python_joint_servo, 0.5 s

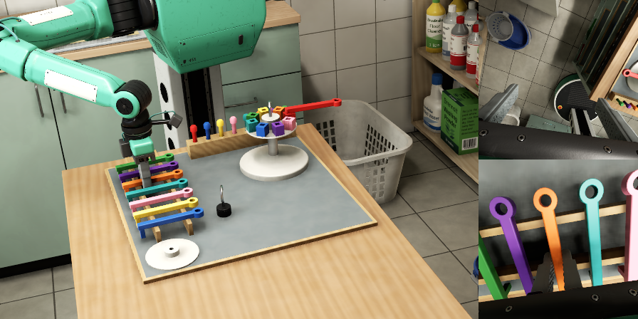R joints 107 66 -122 114 -91 72 145, 508 -370 907, 1 0 -100, 99 -15 1, 13. L joints 131 52 -108 91 -65 104 -142, 568 347 1238, 0 0 -100, 0 -100 0, 110. Torso joints 626. Base. Camera 2109 -820 1794, -81 35 -46, 44 89 -9
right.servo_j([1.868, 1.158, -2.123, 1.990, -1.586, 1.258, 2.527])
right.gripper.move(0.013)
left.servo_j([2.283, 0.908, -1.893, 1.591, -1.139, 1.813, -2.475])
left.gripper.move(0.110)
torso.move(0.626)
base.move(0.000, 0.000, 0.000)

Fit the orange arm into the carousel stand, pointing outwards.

right.servo_j([1.952, 1.098, -2.045, 2.037, -1.484, 1.370, 2.523])
right.gripper.move(0.000)
left.servo_j([2.283, 0.907, -1.893, 1.588, -1.139, 1.814, -2.477])
